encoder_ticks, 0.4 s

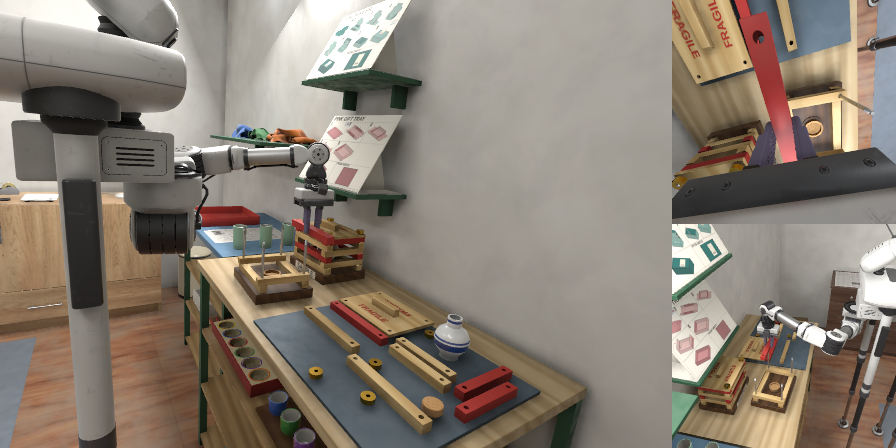R joints -77 103 79 103 75 98 64, 680 193 227, 0 0 -100, -100 4 0, 23. Torso joints 644. Base. Camera 116 -753 490, 55 80 -21, 83 -55 9
1173,3219,2943,3220,2897,3165,2775,23,644,0,0,2048

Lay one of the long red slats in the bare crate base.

1137,3205,2958,3097,2937,3180,2958,14,644,0,0,2048
